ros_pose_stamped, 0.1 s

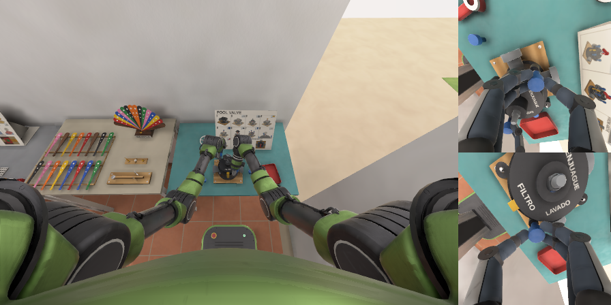R 488 -45 927, 4 -2 -100, 93 -37 5, 17, tips 0 -17 145, 12 17 147, -12 18 147. L 595 60 927, -4 2 -100, 91 -41 -4, 17, tips 0 22 144, 12 -11 146, -12 -13 147. Base. Head 0 60. Camera 101 0 1819, 50 0 -87, 0 -100 0
right_pose: {position: {x: 0.4881, y: -0.0449, z: 0.9273}, orientation: {x: 0.829, y: 0.559, z: 0.013, w: 0.019}}
right_gripper: {position: 0.0169}
right_thumb: {thumb_x: 0.0000, thumb_y: -0.0167, thumb_z: 0.1446}
right_index: {index_x: 0.0115, index_y: 0.0170, index_z: 0.1467}
right_middle: {middle_x: -0.0115, middle_y: 0.0178, middle_z: 0.1471}
left_pose: {position: {x: 0.5947, y: 0.0597, z: 0.9274}, orientation: {x: -0.838, y: -0.545, z: 0.012, w: 0.018}}
left_gripper: {position: 0.0170}
left_thumb: {thumb_x: 0.0000, thumb_y: 0.0220, thumb_z: 0.1444}
left_index: {index_x: 0.0115, index_y: -0.0111, index_z: 0.1463}
left_middle: {middle_x: -0.0115, middle_y: -0.0132, middle_z: 0.1465}
base: {forward: 0.0000, left: 0.0000, turn_left: 0.000}
head: {pan: -0.001, tilt: 1.048}

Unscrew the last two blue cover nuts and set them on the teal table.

right_pose: {position: {x: 0.4881, y: -0.0449, z: 0.9273}, orientation: {x: 0.843, y: 0.537, z: 0.012, w: 0.019}}
right_gripper: {position: 0.0019}
right_thumb: {thumb_x: 0.0000, thumb_y: -0.0022, thumb_z: 0.1393}
right_index: {index_x: 0.0115, index_y: 0.0049, index_z: 0.1425}
right_middle: {middle_x: -0.0115, middle_y: 0.0045, middle_z: 0.1427}
left_pose: {position: {x: 0.5948, y: 0.0598, z: 0.9296}, orientation: {x: -0.866, y: -0.500, z: 0.012, w: 0.018}}
left_gripper: {position: 0.0016}
left_thumb: {thumb_x: 0.0000, thumb_y: 0.0092, thumb_z: 0.1402}
left_index: {index_x: 0.0115, index_y: -0.0012, index_z: 0.1424}
left_middle: {middle_x: -0.0115, middle_y: 0.0006, middle_z: 0.1407}
base: {forward: 0.0001, left: -0.0001, turn_left: 0.000}
head: {pan: -0.004, tilt: 1.049}
